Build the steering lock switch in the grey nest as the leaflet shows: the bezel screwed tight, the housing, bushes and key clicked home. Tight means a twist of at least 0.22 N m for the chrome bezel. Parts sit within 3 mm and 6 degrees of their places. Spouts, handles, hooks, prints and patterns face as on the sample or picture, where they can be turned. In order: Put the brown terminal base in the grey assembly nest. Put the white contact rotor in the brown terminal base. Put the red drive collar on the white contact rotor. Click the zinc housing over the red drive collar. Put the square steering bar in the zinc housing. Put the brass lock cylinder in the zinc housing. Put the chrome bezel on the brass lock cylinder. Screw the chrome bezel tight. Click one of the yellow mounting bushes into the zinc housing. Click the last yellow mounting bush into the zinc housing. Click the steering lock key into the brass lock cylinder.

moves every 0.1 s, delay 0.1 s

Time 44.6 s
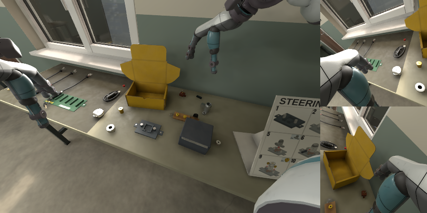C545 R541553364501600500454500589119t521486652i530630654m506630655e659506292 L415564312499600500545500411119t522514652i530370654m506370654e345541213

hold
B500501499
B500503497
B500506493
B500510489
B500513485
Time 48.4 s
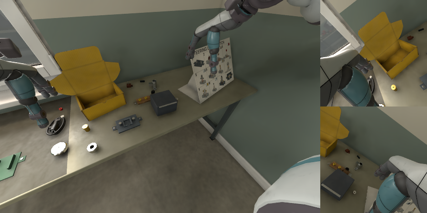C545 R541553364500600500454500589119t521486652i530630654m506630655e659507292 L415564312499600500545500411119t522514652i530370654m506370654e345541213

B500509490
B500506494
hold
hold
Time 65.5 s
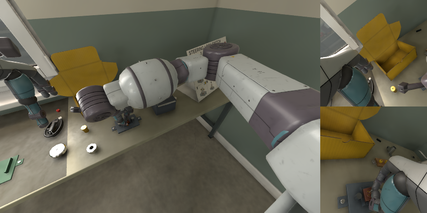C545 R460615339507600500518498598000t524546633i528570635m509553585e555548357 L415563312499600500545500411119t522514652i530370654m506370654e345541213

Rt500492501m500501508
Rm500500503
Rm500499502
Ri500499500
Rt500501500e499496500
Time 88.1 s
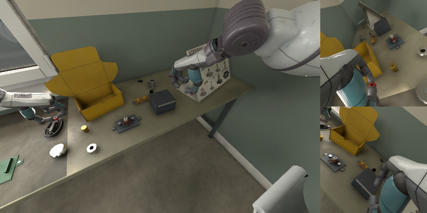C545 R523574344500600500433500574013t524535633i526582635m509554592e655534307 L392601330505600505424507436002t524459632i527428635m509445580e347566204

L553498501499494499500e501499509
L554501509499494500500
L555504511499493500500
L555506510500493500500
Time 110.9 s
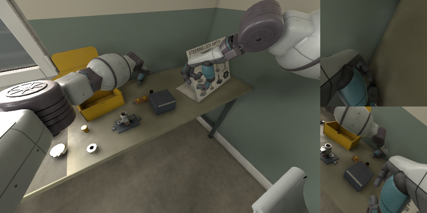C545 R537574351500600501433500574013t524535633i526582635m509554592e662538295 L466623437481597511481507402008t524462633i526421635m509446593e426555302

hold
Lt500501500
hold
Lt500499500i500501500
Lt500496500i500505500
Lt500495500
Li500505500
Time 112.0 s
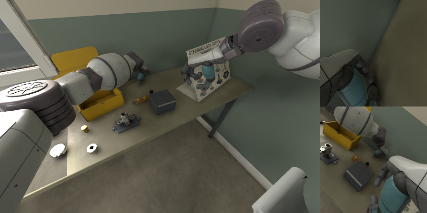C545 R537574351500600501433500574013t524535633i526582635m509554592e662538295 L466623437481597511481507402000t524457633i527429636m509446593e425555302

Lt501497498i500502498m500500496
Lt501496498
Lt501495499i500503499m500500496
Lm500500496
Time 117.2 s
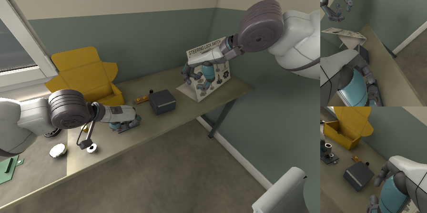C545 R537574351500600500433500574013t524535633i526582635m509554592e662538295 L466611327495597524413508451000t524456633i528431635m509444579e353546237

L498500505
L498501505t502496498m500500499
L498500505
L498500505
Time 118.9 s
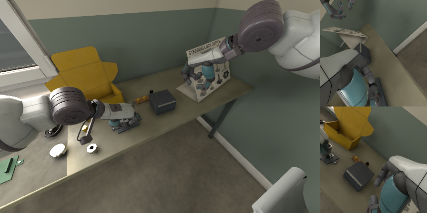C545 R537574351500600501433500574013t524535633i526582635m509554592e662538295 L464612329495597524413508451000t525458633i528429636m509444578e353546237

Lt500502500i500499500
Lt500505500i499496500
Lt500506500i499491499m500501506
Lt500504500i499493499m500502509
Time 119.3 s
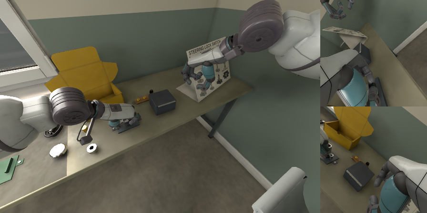C545 R537574351500600500433500574013t524535633i526582635m509554592e662538295 L464612329495597524413508451007t525462633i527425635m509445580e353546237

Lt499501500m500502509
Lm500500508
Lt500499500
Lt500499500
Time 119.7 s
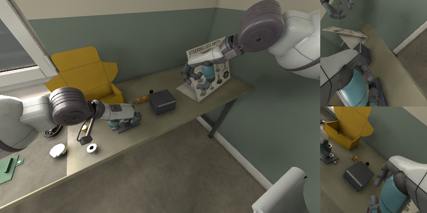C545 R537574351500600500433500574013t524535633i526582635m509554592e662538295 L464612329495597524413508451009t524463633i526421635m509446591e353546237

Lm500499502
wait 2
L501493498t500504500i499497500
L500486496t500507500i499494500
L487481494499500500500t500506500
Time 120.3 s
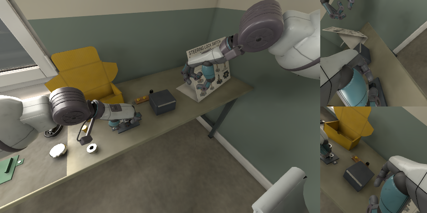C545 R537574351500600500433500574013t524535633i526582635m509554592e662538295 L465610329496597524413508451012t524464633i526419635m509445593e353545237

L471482492497501499500
L455486492495501498500
L447491492494502498500e487491462
L443497496493502498500e489496465
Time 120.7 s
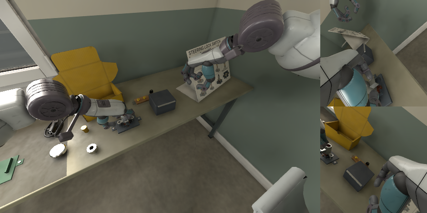C545 R537574351500600501433500574013t524535633i526582635m509554592e662538295 L452604326497598520413507452018t524469633i525415635m509445593e348541224

L442500501493501498500e492501471
L441502503492501498500e495505478
L442502504492501498500e496504483
L445501503493501498500e498503489
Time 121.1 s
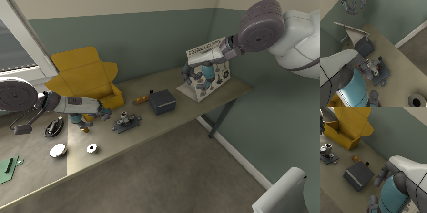C545 R537574351500600501433500574013t524535633i526582635m509554592e662538295 L428603325501599510412506454018t524469633i525415635m509445593e345542214

L449501503494501498500e498502491
L463506502496501499500
L479514501497500500500
L492512501
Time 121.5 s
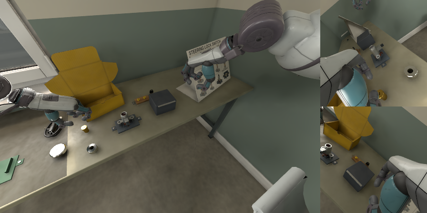C545 R537574351500600501433500574013t524535633i526582635m509554592e662538295 L411605326504600503411505455018t524469633i525415635m509445593e345544211

hold
hold
hold
L505510503
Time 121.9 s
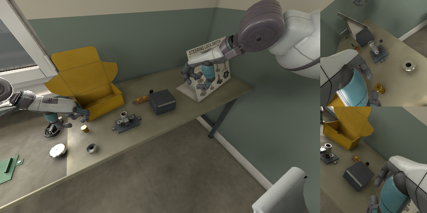C545 R537574351500600501433500574013t524535633i526582635m509554592e662538295 L410607326503600503411504454018t524469633i525415635m509445593e345544211

L509521506499501500500
L508527505
L504524503e502508506
L501515500e501504502
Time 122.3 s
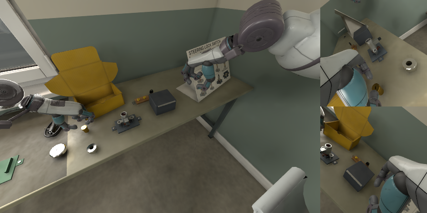C545 R537574351500600500433500574013t524535633i526582635m509554592e662538295 L412615328504600501411504455018t524469633i525415635m509445593e346548214

Le500501500
L500500500
hold
hold
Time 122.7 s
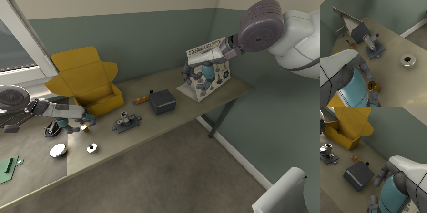C545 R537574351500600501433500574013t524535633i526582635m509554592e662538295 L412617328503600502411504455018t524469633i525415635m509445593e346548215

hold
Lt500497500i500503500
Lt500495500i501505500
hold
Li501504500
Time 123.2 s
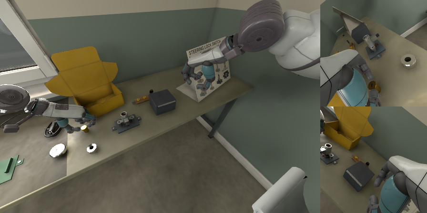C545 R537574351500600500433500574013t524535633i526582635m509554592e662538295 L412617328503600502411504455012t524465633i526419635m509445593e346548215

Li500504500
Lt500499500i500504500
Lt500498500i500499500
Lt500499499i500502499m500500499
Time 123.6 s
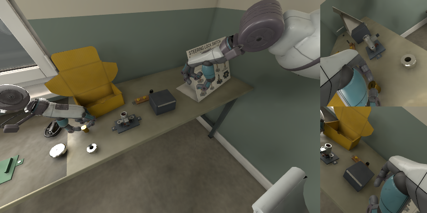C545 R537574351500600500433500574013t524535633i526582635m509554592e662538295 L412617328503600502411504455010t524464633i526422635m509445593e346548215

Lt501496498i501505498m500501496
Lt501494497i502508497
Li501506497m500500496
Lt501492498i501508498m500500496
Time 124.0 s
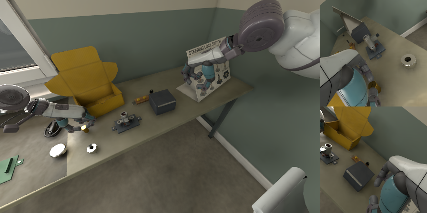C545 R537574351500600500433500574013t524535633i526582635m509554592e662538295 L412617328504600502411504455008t524463632i527424634m509446588e346548215

Lm500500496
Li501508497m500500496
Lm500500496
L503494501500499500500
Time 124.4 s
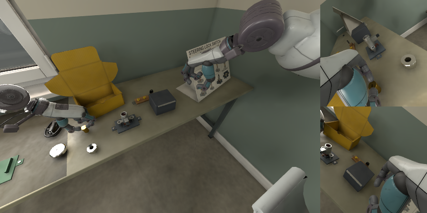C545 R537574351500600501433500574013t524535633i526582635m509554592e662538295 L412617328504600502411504455007t524463633i526424635m509446583e346548215

L510481503500497499500m500500496
L523471506500495499500
L538469509500492500500e502481513
L547472511500490501500m500498499e505479522
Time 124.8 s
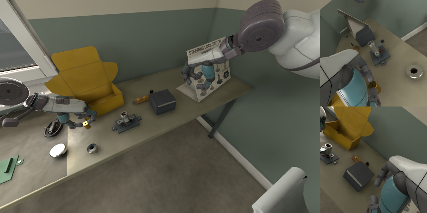C545 R537574351500600501433500574013t524535633i526582635m509554592e662538295 L421608330504600502414504449007t524463633i526424635m509446580e347544218

L550474513500489500500e506479524
L551477513500488499500e508480527
L550476512501488499500e511478530
L549477511501489500500
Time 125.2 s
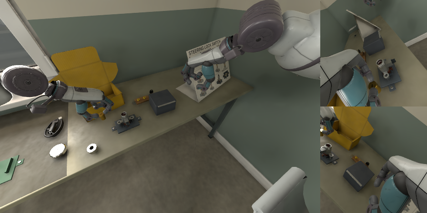C545 R537574351500600500433500574013t524535633i526582635m509554592e662538295 L444597336503600502425504434008t524463633i526424635m509444579e350535229

L548478511500489500500
L540488509500491499500
L527502506500494499500e508494518
L513509503
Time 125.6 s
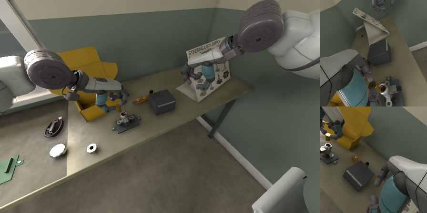C545 R537574351500600500433500574013t524535633i526582635m509554592e662538295 L457594339503600502433504426008t524463633i526424635m509444579e355530240

L504506501501499500500
hold
hold
hold
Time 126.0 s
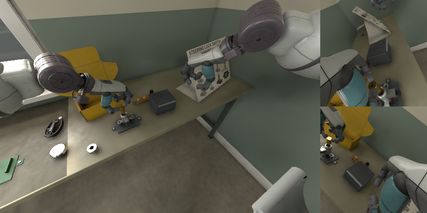C545 R537574351500600501433500574013t524535633i526582635m509554592e662538295 L458595339503600503433504426008t524463633i526424635m509444579e355530242

L500501500
L501504500499499500500
L501506500
L501506500
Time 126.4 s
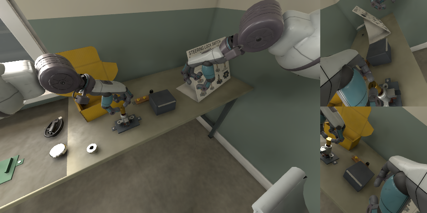C545 R537574351500600500433500574013t524535633i526582635m509554592e662538295 L459596339503600502434504425008t524463633i526424635m509444579e356530242

L500505500
L500506500
L500506500
L500506500
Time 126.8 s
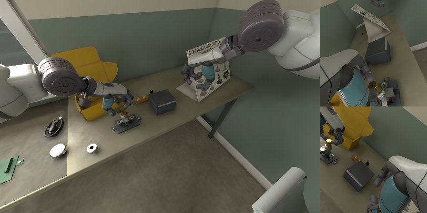C545 R537574351500600500433500574013t524535633i526582635m509554592e662538295 L459599339503600502434504425008t524463633i526424635m509444579e356532242

L500505500
L500506500
L500506500
L500506500
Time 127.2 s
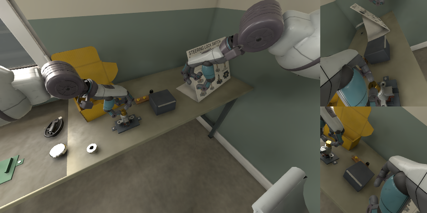C545 R537574351500600500433500574013t524535633i526582635m509554592e662538295 L459601339503600502434504425008t524463633i526424635m509444579e356533243

L500506500
L500506500
L500506500
L500506500
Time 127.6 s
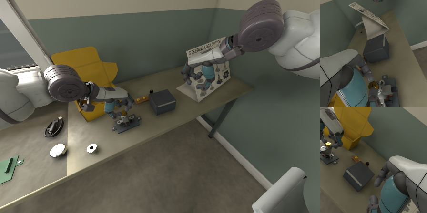C545 R537574351500600500433500574013t524535633i526582635m509554592e662538295 L459604339503600502434504425008t524463633i526424635m509444579e356535243

L500505500
L500500500
L500499500
hold
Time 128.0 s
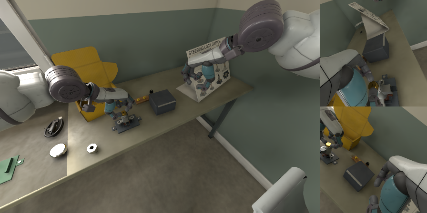C545 R537574351500600500433500574013t524535633i526582635m509554592e662538295 L459604339503600502434504425008t524463633i526424635m509444579e356535243

hold
hold
hold
L500501500t500495498i501504498
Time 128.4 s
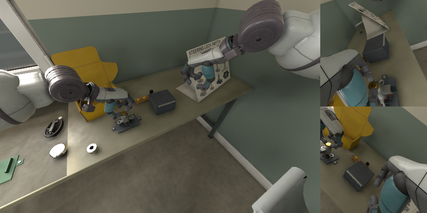C545 R537574351500600501433500574013t524535633i526582635m509554592e662538295 L459604339503600502434504425008t524463633i526424635m509444579e356535243

Lt500499500i500501500
Lt500501500i500499500
hold
L500500500t500501500i500499500
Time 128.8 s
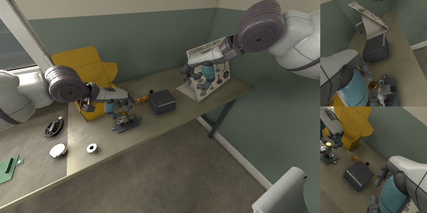C545 R537574351500600501433500574013t524535633i526582635m509554592e662538295 L459604339503600502434504425010t524464633i526422635m509444579e356535243

Lt501502500i500499500
Lt500505500i499495500
Lt500507500i499492499m500501506
Lt500504500i499494500m500500507
Lt499500500m500500507
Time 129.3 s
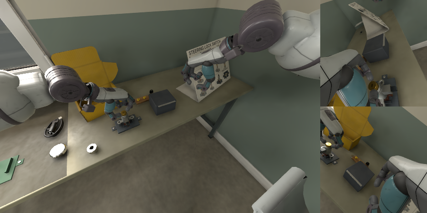C545 R537574351500600500433500574013t524535633i526582635m509554592e662538295 L459604339503600502434504425019t524470633i526416635m509445583e356535243

L500496500t500498500m500500507
L500490500m500501506
L498482498m499501504
L495476494
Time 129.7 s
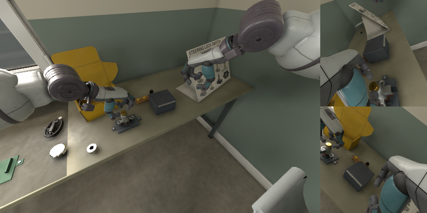C545 R537574351500600500433500574013t524535633i526582635m509554592e662538295 L459601339503600502434504425019t524469633i525415635m509445591e355533242

L492476490m500500501
L490482487e494487484
L491491490e495490487
Le498495494
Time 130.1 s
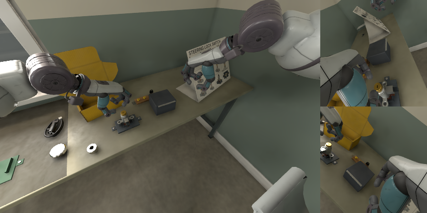C545 R537574351500600501433500574013t524535633i526582635m509554592e662538295 L455593335503600503434504425018t524468633i525415635m509445592e353529236

L499501499
hold
L500500500
Lt500501502i500498503m500500502
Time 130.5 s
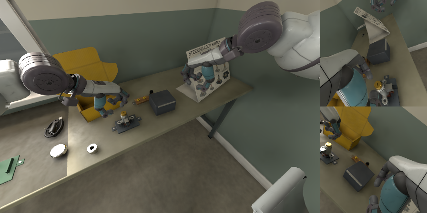C545 R537575351500600500433500574013t524535633i526582635m509554592e662538295 L455593334503600502434504425018t524468633i525415635m509445592e353529236

Lt500509511i500488513m499498516
Lt501525519i503472519m498480544
Lt501537516i503463513m499451555
Lt500534506i507473503m501438539
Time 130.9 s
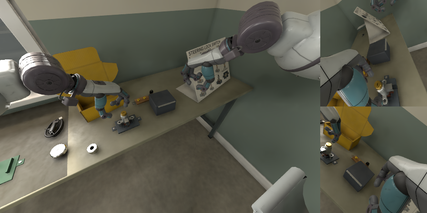C545 R537575351500600500433500574013t524535633i526582635m509554592e662538295 L455593335503600502434504425070t525494653i527383655m507425639e353529236

Lt496520500i507488499m502454517
Lt496508498i505497499m502472502
Lm501485500
Lm500492499
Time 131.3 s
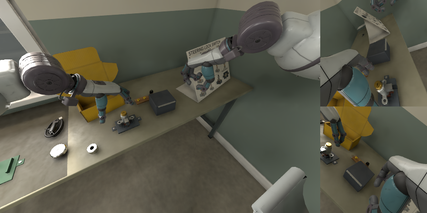C545 R537575352500600500433500574013t524535633i526582635m509554592e662538295 L455593335503600502434504425119t521513652i534371654m509373655e353529236

hold
hold
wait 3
L492500490500498501500t500495502i500503501
L484500479499497501500t500490502i500507501m500504500
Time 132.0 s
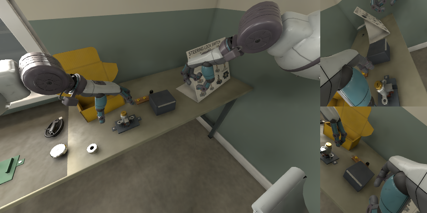C545 R537575351500600500433500574013t524535633i526582635m509554592e662538295 L454593333502600502435503424119t521513652i534371654m509370655e352529234

L479500472500497500500t500487502i500510501m500507500
L479502471500497500500t500488500i500510500m500510500
L480506473499497500500t500491500i500510500m500510500
L480510474498497501500t500492500i500510500m500511500
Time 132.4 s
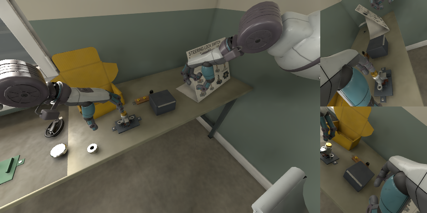C545 R537575352500600501433500574013t524535633i526582635m509554592e662538295 L445594322502600502438503421094t521497654i534385655m509381655e347531220

L479512475499497501500t500491500i500510500m500511500e493503468
L479513474499497501500t500490500i500510500m500511500
L480512474499497501500t500491500i500511500m500510500
L480512475499497501500t500491500i500511500m500510500
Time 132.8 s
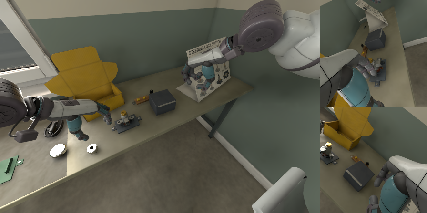C545 R537574351500600500433500574013t524535633i526582635m509554592e662538295 L437598311501600501442501419069t521486654i534399655m509395655e344533206

L480513475499497501500t500492500i500511500m500510500
L480513476499497501500t500492500i500505500m501511500
L484515481499497501500t500498500i500504500m501505500e499503475
L490517488t500497500m500505500
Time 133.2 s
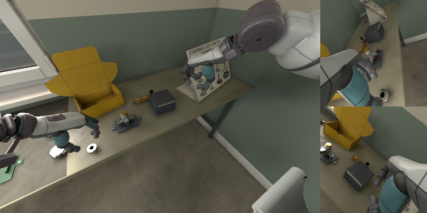C545 R537574351500600501433500574013t524535633i526582635m509554592e662538295 L429604302499600500445500416049t521477654i534408655m509407655e343536192

L496513494t500500499m500501500
Lt500494499i500503499m500504499
Lt500498500i500500499m500501500
Lt500496500i500502500m500502500
